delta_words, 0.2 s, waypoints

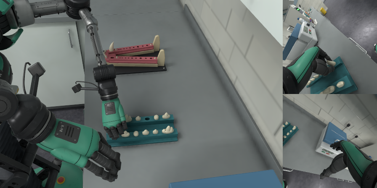R -100 477 275, 0 100 0, 100 0 -4, 96, tips 15 -12 123, 21 106 124, 4 106 125, -13 107 122, -28 104 102. L -74 753 546, 18 98 2, -11 0 99, 5, tips 15 -32 125, 15 -60 126, 7 -44 74, -9 -41 66, -21 -39 59. Camera 800, 2 71 70, 100 -3 0

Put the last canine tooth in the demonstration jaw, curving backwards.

R right 0 tipaway 0 L right 0 close 5t500495498i501506498m500500500r500500500l501500499
